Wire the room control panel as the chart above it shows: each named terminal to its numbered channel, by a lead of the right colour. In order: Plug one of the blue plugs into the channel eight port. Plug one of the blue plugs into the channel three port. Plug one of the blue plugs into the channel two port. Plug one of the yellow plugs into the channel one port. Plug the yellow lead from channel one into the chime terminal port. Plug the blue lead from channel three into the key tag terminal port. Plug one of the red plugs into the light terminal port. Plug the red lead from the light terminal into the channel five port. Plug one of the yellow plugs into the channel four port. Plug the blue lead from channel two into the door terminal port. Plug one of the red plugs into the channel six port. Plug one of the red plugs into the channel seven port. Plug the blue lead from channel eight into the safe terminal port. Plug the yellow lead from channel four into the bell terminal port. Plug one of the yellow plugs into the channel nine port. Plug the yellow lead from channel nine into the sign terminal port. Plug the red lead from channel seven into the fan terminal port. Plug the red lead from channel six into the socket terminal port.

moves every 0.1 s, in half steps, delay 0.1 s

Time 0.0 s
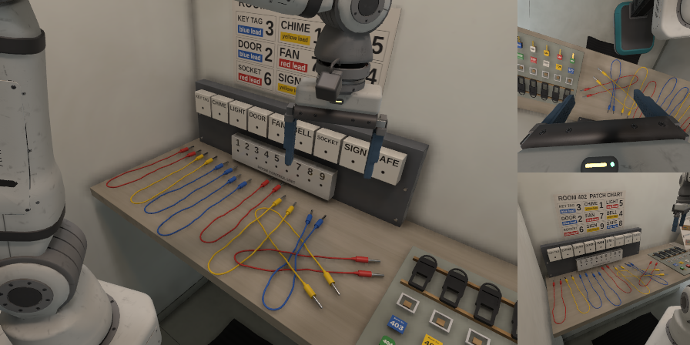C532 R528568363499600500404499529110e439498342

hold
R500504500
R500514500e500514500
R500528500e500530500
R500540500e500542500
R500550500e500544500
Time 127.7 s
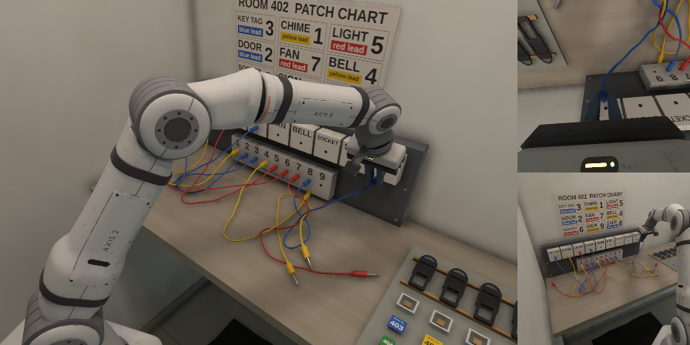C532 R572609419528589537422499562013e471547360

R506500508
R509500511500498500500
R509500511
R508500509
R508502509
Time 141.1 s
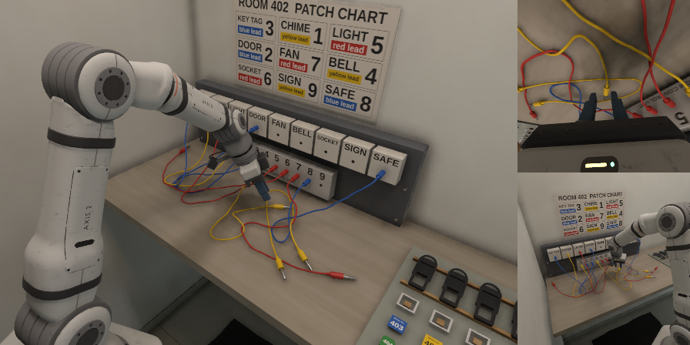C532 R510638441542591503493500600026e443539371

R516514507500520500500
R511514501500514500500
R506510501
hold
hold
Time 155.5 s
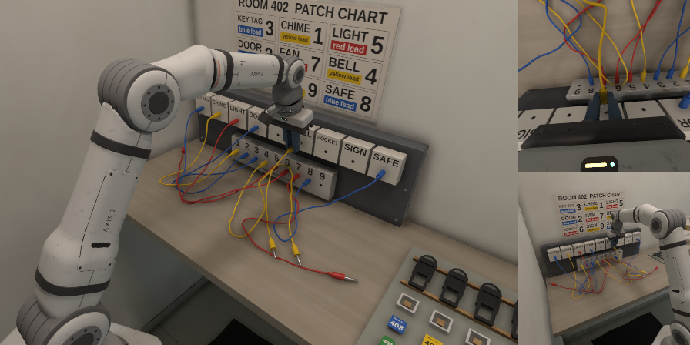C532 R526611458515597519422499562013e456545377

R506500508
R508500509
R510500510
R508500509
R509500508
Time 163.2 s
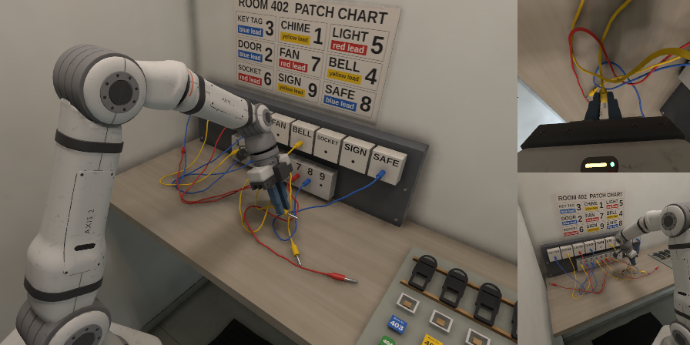C532 R520632417535591476557500582013e447539368

R535484544502420499500
R534488542500420500500
R532492543500418500500
R534492545500418500500
R534492545500420500500
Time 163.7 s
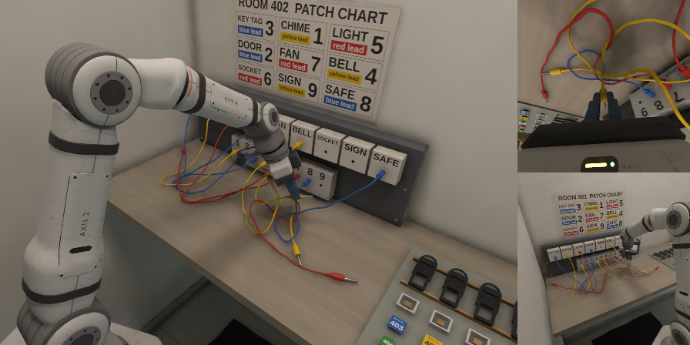C532 R528629429542591505489500599013e446538364

R534494545500420500500
R531496542502420499500
R529502539502422499500
R526518536502442499500
R525532531500466500500
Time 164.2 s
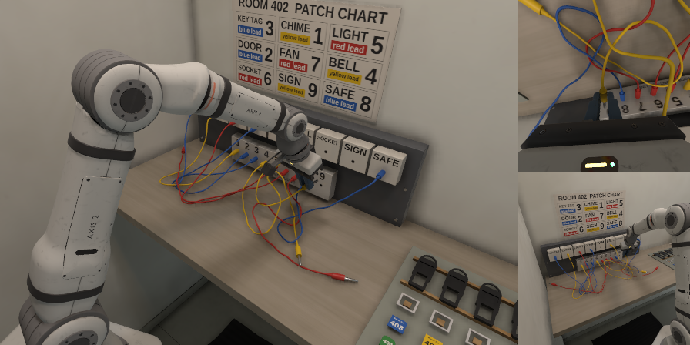C532 R536628440529590531428499570013e453540365

R517542525500484500500
R513542516
R505528506
R501512502
hold
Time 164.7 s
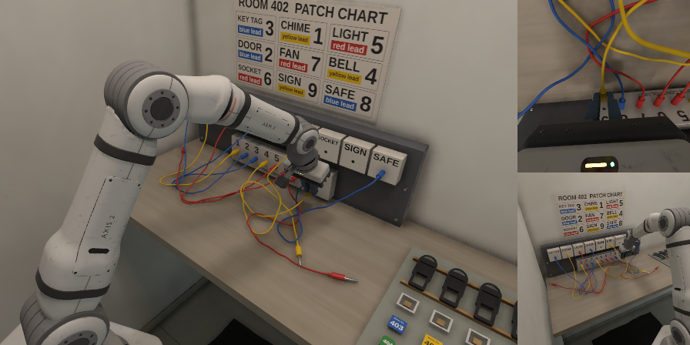C532 R540637444525590534421499562013e461545370

hold
hold
R503498500499500498500
R506500501
R507502502497502500500
R507502502497502500500
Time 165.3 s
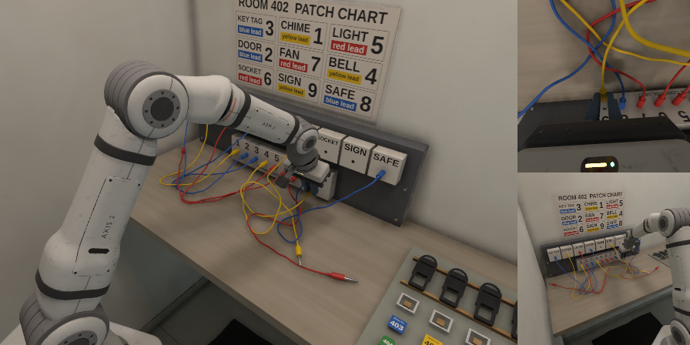C532 R540637444526590534421500562013e461545371

R507500505
R506498508
R508500509
R508500509
R510502510
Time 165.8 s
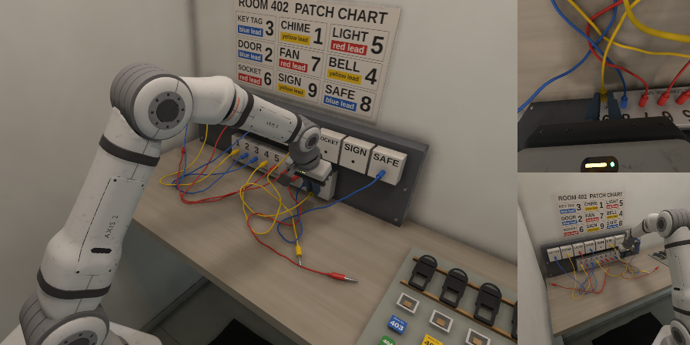C532 R542637446526591532422500562013e462546372

R509500508
R508500509
R509500511
R510500512
R511500514
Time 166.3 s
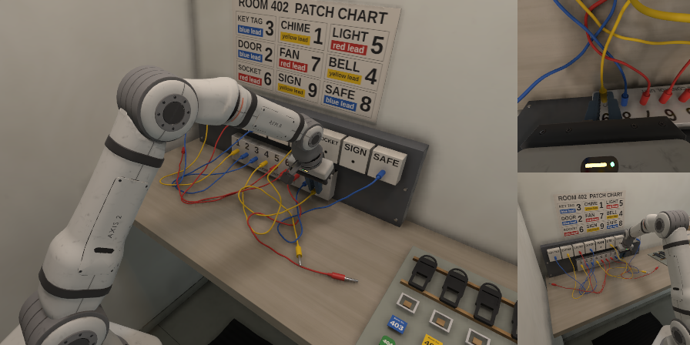C532 R544637448526591532422500562013e464548374

R512500511
R513500513
R515500516
R517502517
R516502520
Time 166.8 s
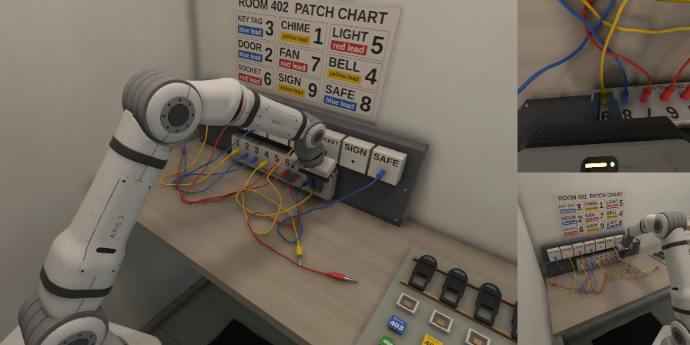C532 R545637449525592531422500562013e465549375

R514502517
R510502510
R505502503
R500502497
R499502496
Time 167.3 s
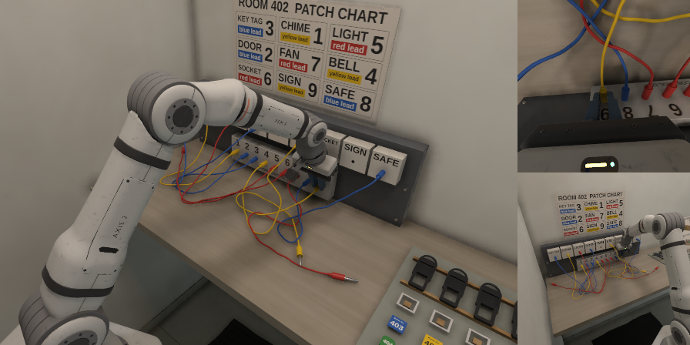C532 R546637451526591532422500562013e466550376

R498502494
hold
hold
R500498500500500500500
hold
hold
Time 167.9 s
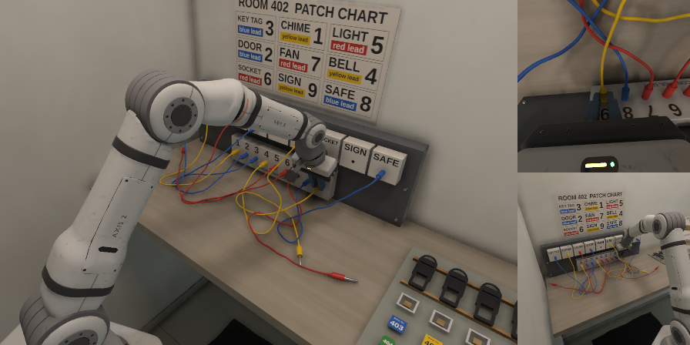C532 R546637451527591533422500562013e466549376

hold
R499500498500500500513
hold
hold
hold
R497492497
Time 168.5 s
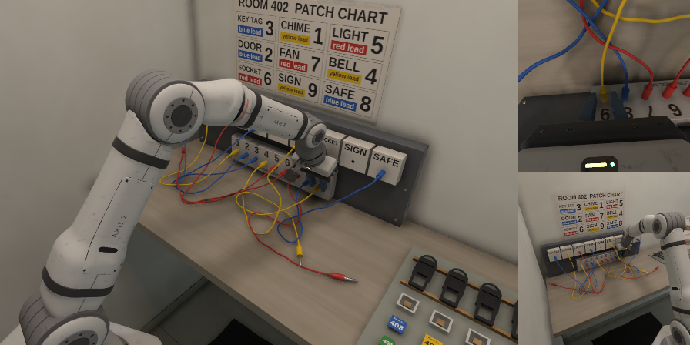C532 R546637451526591533422500562026e466549376

R493474488
R486460476500506500500
R480452465500522503500
R477458459500542503500
R478470454501560504500
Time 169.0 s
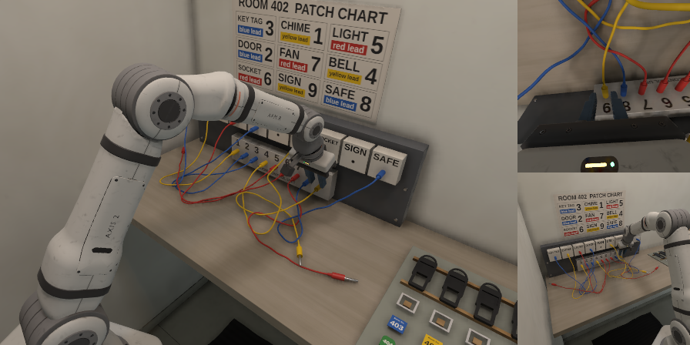C532 R544630447528591531426500567026e461545372

R478482451501572504500
R480490447501576504500
R480496447501576504500
R483498450502576506500
R484502454502576506500
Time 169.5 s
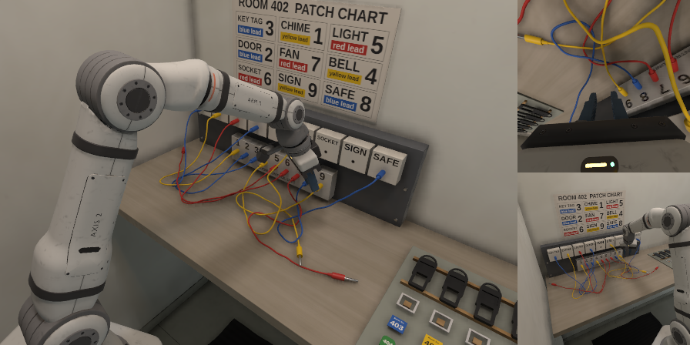C532 R538626434538592511477498597026e453541367

R484502454501576504500
R481504451501576504500
R480502449503576503500
R479504448504576505500
R480502449502576506500
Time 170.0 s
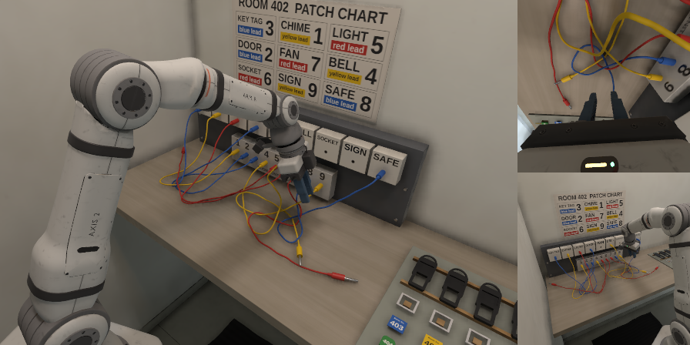C532 R533626421534593488543496590026e452540367

R481504454502576506500
R484506461501576504500
R488514466501576504500
R491526466501572504500
R492536471501564504500
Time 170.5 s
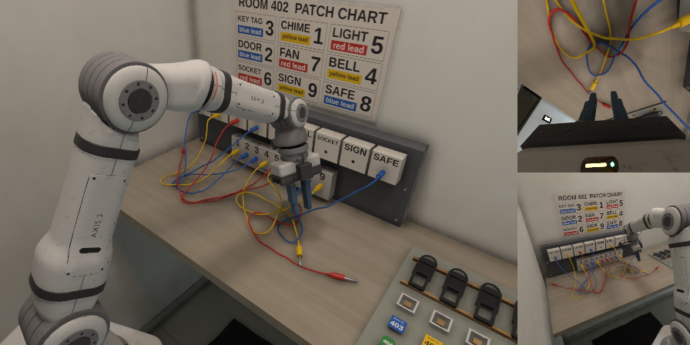C532 R529628410516595473590497544026e455541368

R495530478501550504500
R500520490501532502500
R500510497501514502500
R500504500500504500500
R500500500
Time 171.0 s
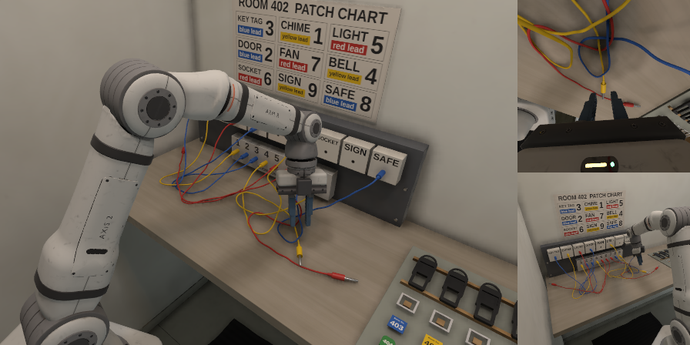C532 R528634406502595470600500507026e460544369

hold
hold
hold
R500516490500504500500
R499534480500510500500
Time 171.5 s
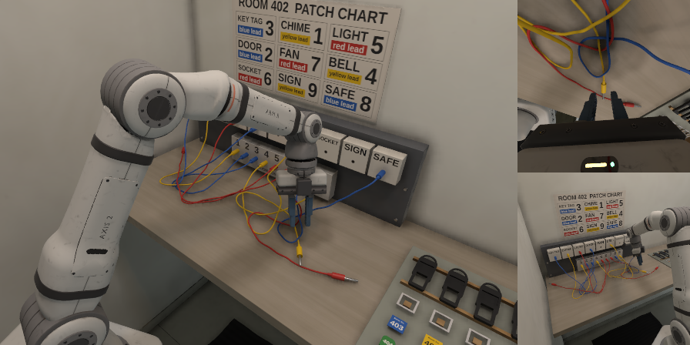C532 R528635406502595470600500506026e460544369

R502554470501514502500
R501564469501514502500
R500558474500510500500
R500542484
R499520493
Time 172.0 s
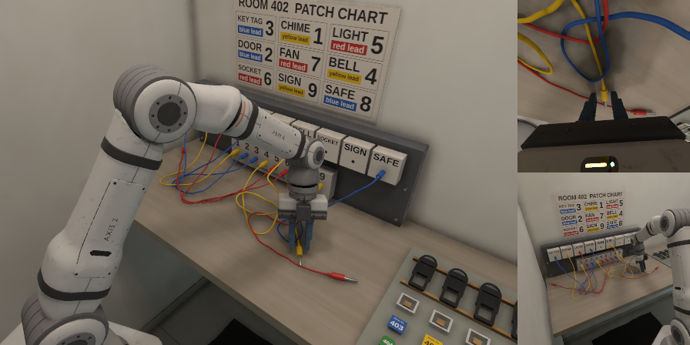C532 R528648399499595470600500496026e464546369

R500508497502500499474
hold
hold
hold
hold
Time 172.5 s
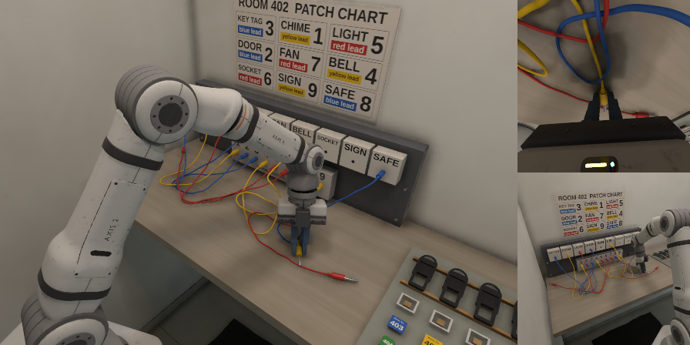C532 R528650399499596471600500496013e464546369

hold
R500496500
R501476507
R501452514500498500500
R502428522500490500500
R504416525500476500500
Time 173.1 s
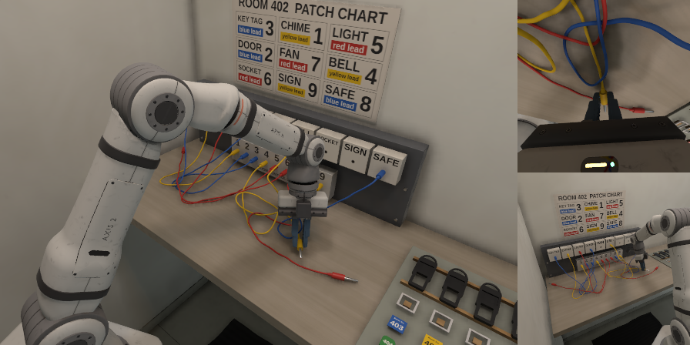C532 R528644401500596471600500497013e463545369

R508422522500454500500
R510440515498434501500
R513454513498422501500
R514460514500420500500
R519462518500420500500
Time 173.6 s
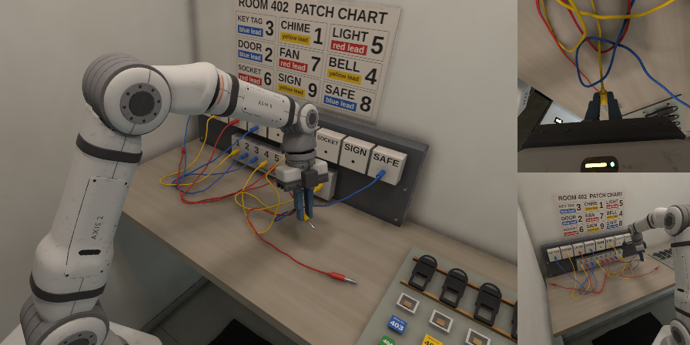C532 R530627405514596474589500546013e456541366

R523466522500420500500
R530470527500420500500
R532472531500420500500
R532476531500420500500
R529480530500420500500
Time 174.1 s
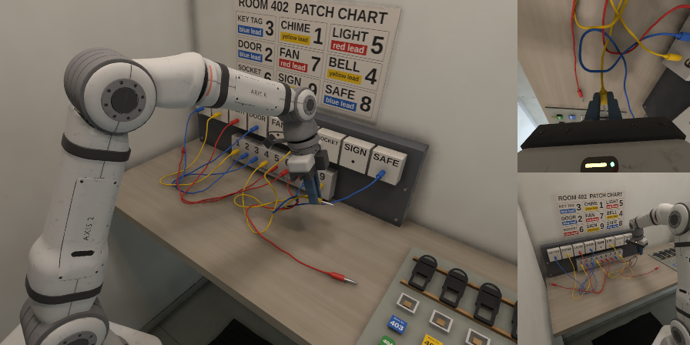C532 R537619412527596489537500593013e452539362

R528482529500420500500
R529480530500420500500
R531480532500420500500
R531480532502418499500
R528482529502418499500
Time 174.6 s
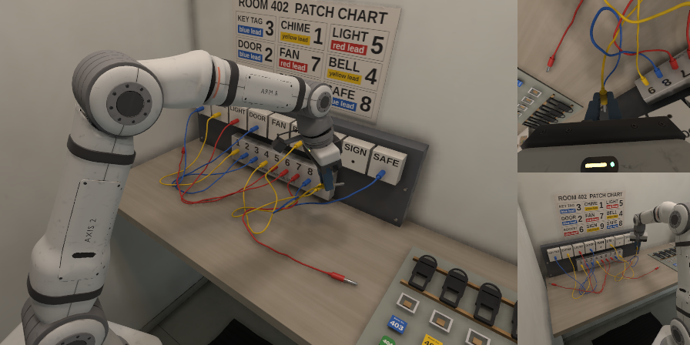C532 R545614420527596510467500594013e454539362

R527484527500422500500
R529486530500438500500
R530488535500454500500
R530492535500474500500
R528498534
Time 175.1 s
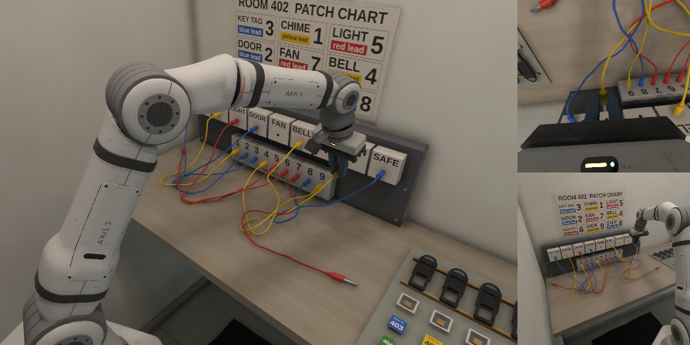C532 R552611428518596523422499563013e463544364

R518500522
hold
R500498500
R500498500
hold
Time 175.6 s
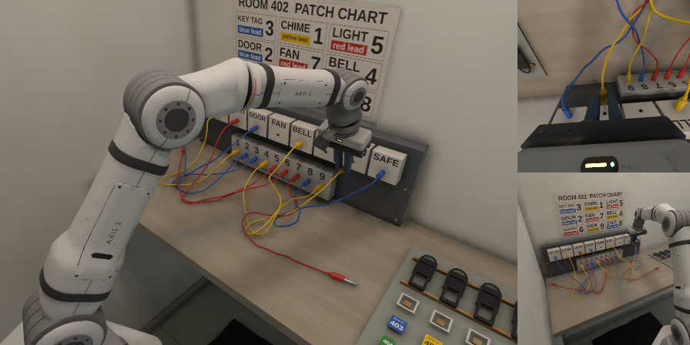C532 R555610432518596524421499562013e468547368

hold
hold
R503500500
R504498502
R505498503498500501500
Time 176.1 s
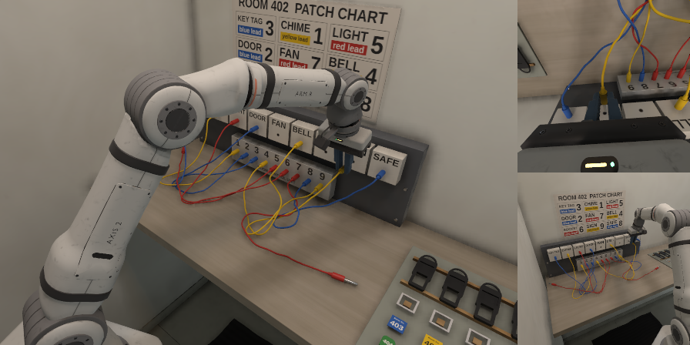C532 R556610432517596524421499562013e468547368

R507498505
R508500507
R506500508
R506500508
R508500509
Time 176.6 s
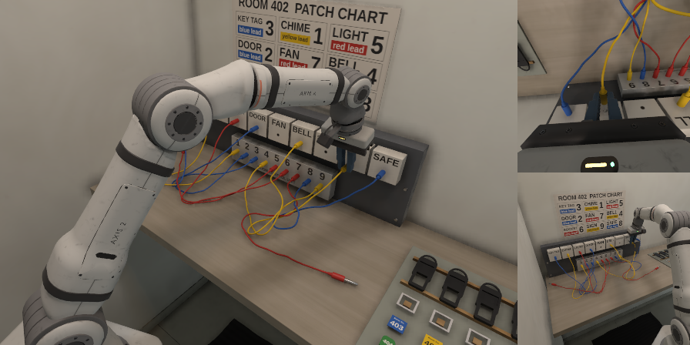C532 R557610433517596523421499562013e470549369

R509500511
R508500509
R508500509
R509500511
R510500512
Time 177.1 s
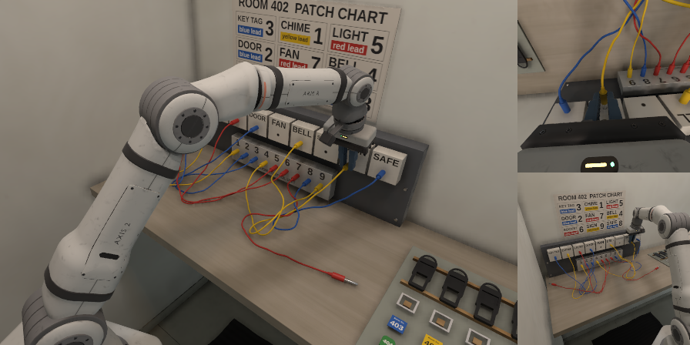C532 R559610435516596523421499562013e472551371

R510500512
R510500512
R513500516
R515500519
R518500522
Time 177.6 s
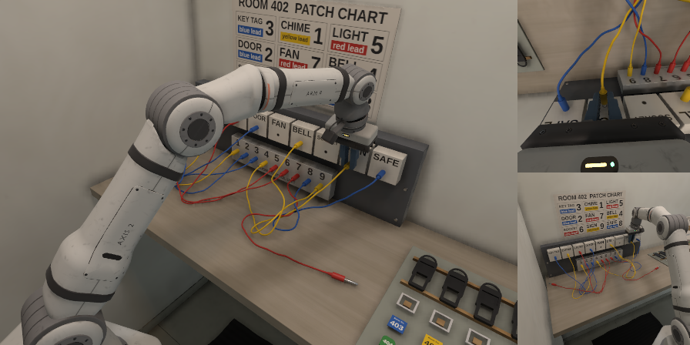C532 R560610436516596522421499562013e474553373

R520502525
R523500528
R513500516
R503500503
R500500500
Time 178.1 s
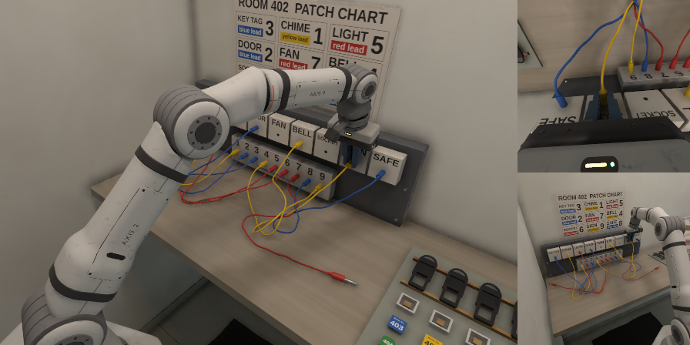C532 R562610439516596522421499562013e476555374

R499498498
R497498497
hold
hold
R499498498
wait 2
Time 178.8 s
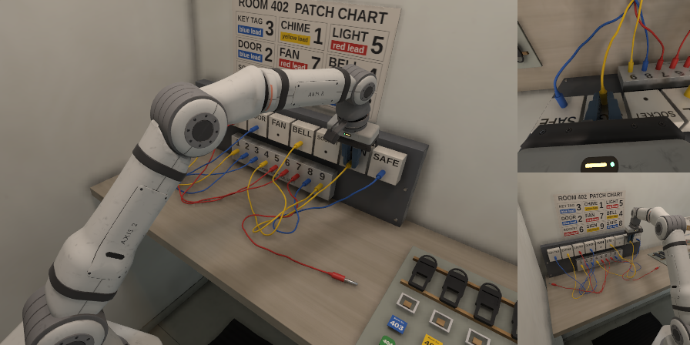C532 R562611439517596523421499562013e475554373

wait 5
R499498498500500500513
hold
hold
R500500500
hold
R497486497
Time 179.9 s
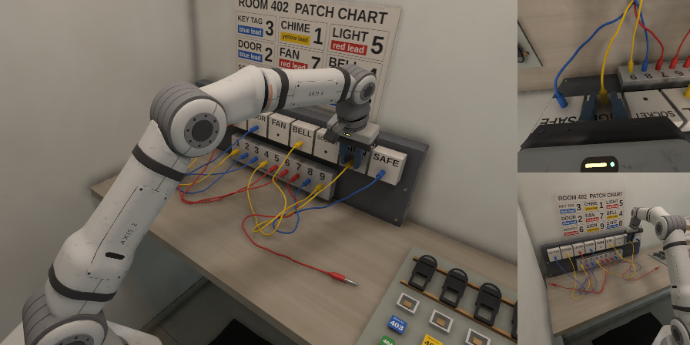C532 R562610439517596523421499562026e475554373

R492464491
R488454482499504498500
R487460474499508498500
R484482461502518499500
R482508445502526496500
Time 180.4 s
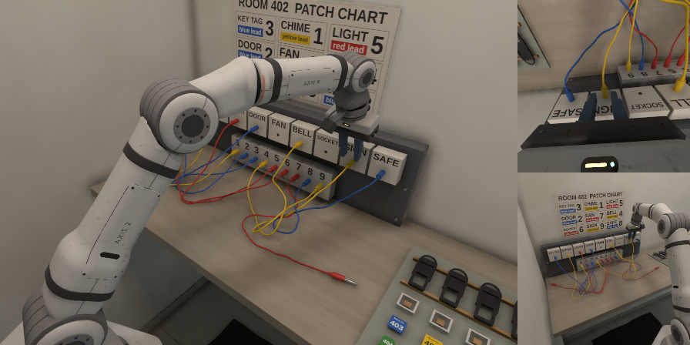C532 R559602435519596522424500565026e472551371

R481526438502534496500
R481536441502538496500
R484542441502538496500
R481544438501538494500
R481544438501538494500
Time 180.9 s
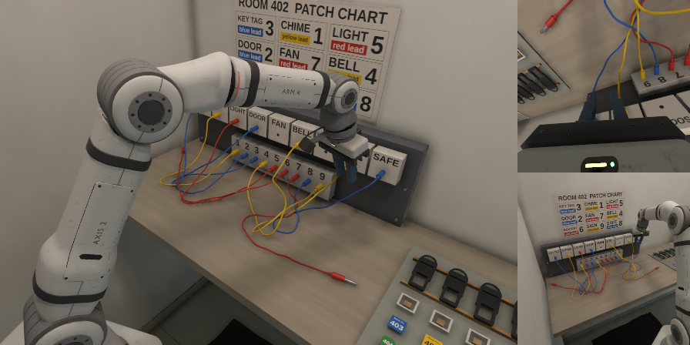C532 R555611420528594517447501585026e461542362

R481544438501538494500
R481544438502538496500
R481544438502538496500
R482544440502538496500
R482544440501538494500
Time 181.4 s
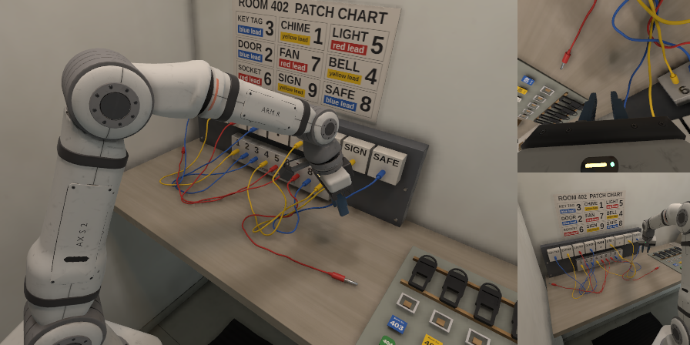C532 R550622404537593507479501598026e453538356

R481544438501538494500
R481542438502538496500
R482542440502538496500
R482542443500538497500
R484536451500532497500
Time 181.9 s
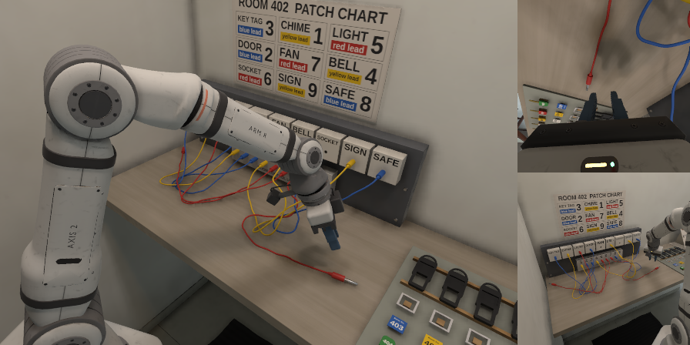C532 R545634388541591494513500599026e450536353

R488526463500524497500
R492514478500514497500
hold
hold
R500500500
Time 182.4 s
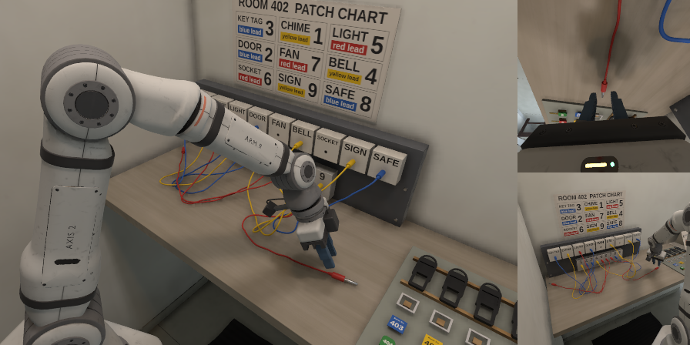C532 R543638381541590488528499596026e449536352

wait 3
R503504500500506500500
R506510501500512500500
R510520500500520500500
R512526498501524502500
R515534496500522503500
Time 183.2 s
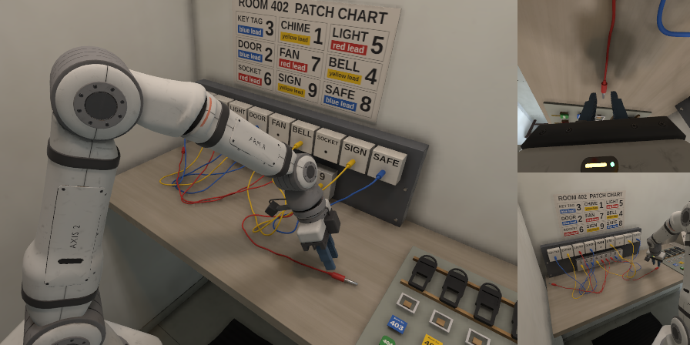C532 R544640381540590485535500594026e452537354

R516538495500516500500
R516536495500508500500
R512528496
R507516497
R502506499500500500474
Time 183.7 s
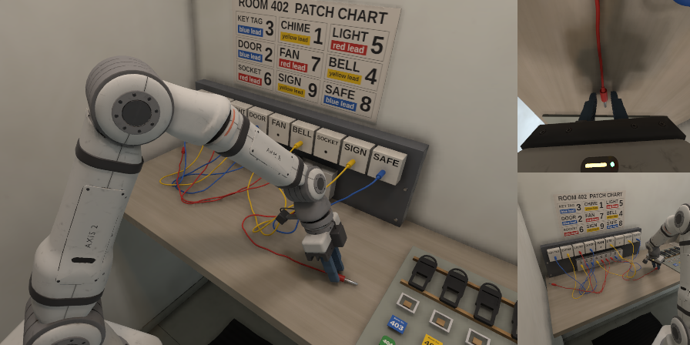C532 R548649380537591481546500589026e460541358

R499500498
hold
hold
hold
hold
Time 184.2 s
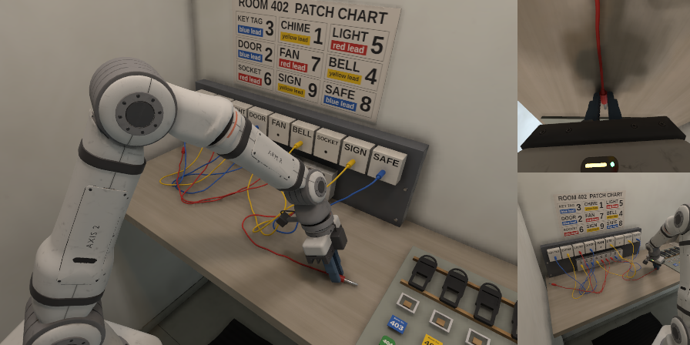C532 R548650380537591481546500589012e460541358

R500496500
R494478505
R483456511
R469432525500498500500
R462420539500494500500
R461424554500480500500
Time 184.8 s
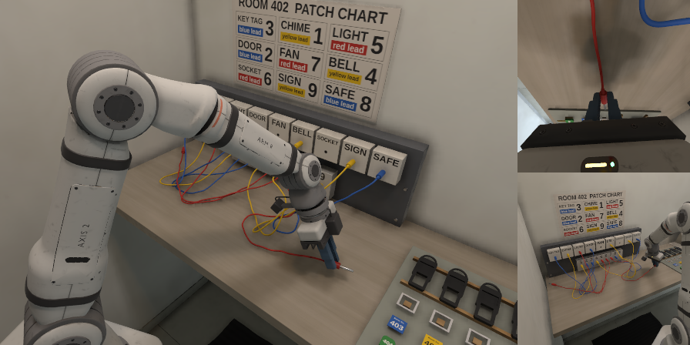C532 R544640384538591481545500589012e455538356

R462436564500464500500
R462444574500456500500
R460444581500454500500
R461448585500454500500
R459454587501456502500
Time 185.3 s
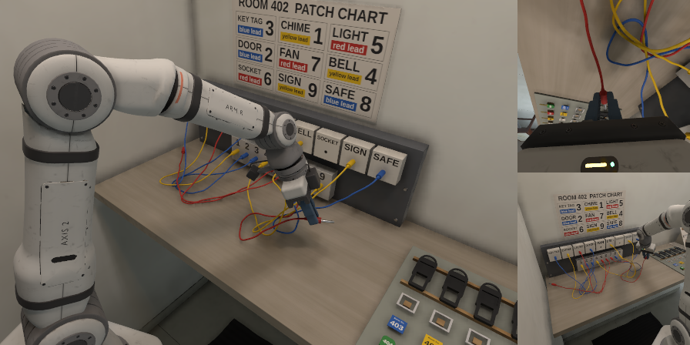C532 R534624402542590494514500599012e442534353

R458460588501456502500
R458464591500456500500
R456466595500454500500
R456464595501454502500
R454464593501454502500
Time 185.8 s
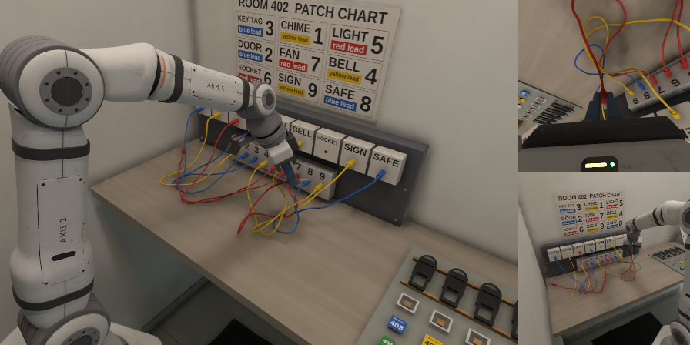C532 R523614425541591511474500597012e438534354

R454466593500454500500
R456472589500456500500
R460482584501456502500
R459496587501456502500
R459512592501458502500
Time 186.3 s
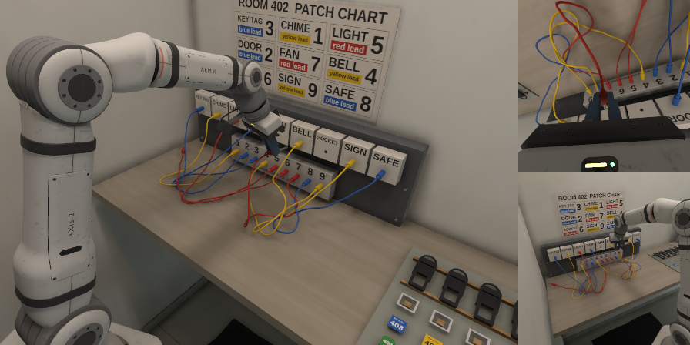C532 R512607448533591526438500579012e438535359

R469520586500466500500
R485518571502474499500
R504510553503486500500
R515504541501494502500
R516502523
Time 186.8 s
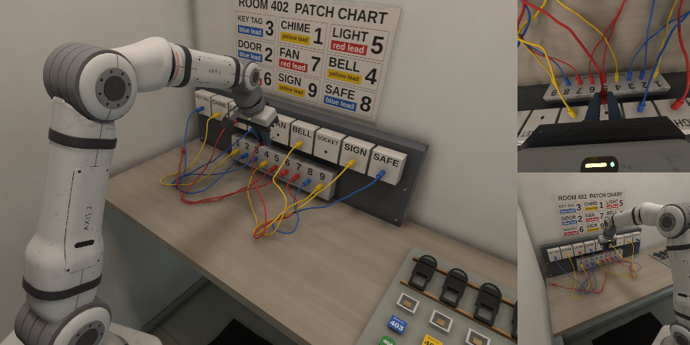C532 R507610466526591533422499562012e443539370

R508500509
hold
hold
hold
R502500499499500498500
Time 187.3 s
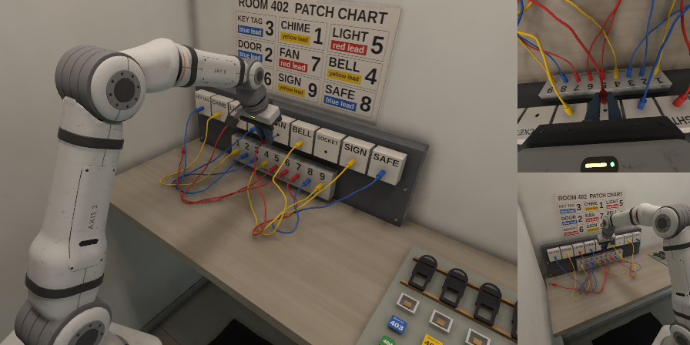C532 R509610469525591533422499562012e445540373

R504500502
R507500505499500498500
R509498508
R508498509
R508500509
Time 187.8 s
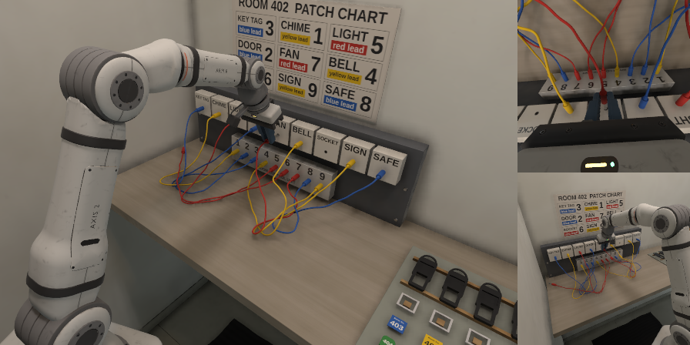C532 R510610470526591532422500562012e445541374

R508500509
R509500508
R508500509
R509500508
R510500510
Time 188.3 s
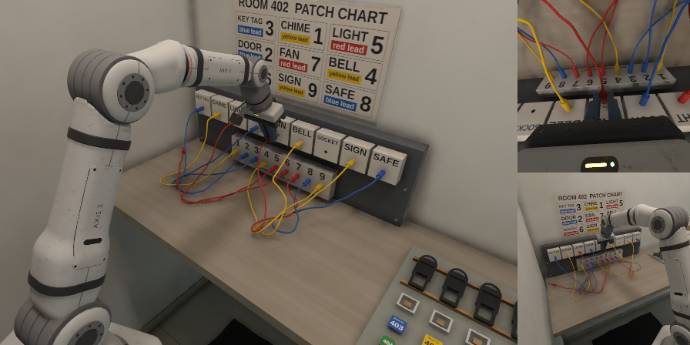C532 R512610472526591532421500562012e447542376

R512500511
R512500511
R512500511
R514502514
R515502516
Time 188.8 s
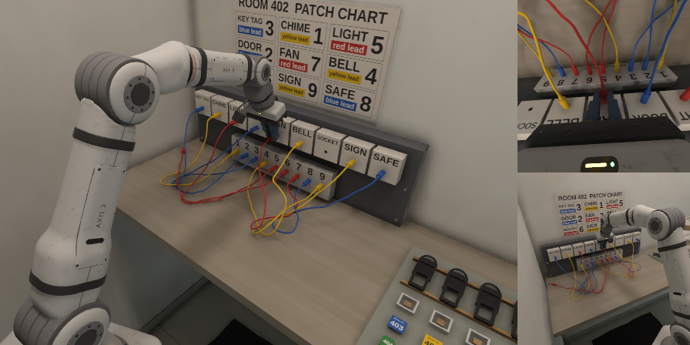C532 R513610473525591532421500562012e448543378

R517502517
R514500514
hold
R507500505
R504500502
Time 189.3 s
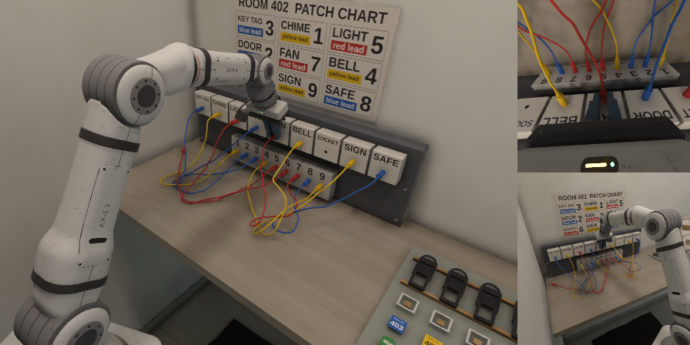C532 R515610475525592532421500562012e450545380

R502500499
R500500497
hold
hold
R500500497500500500514
hold
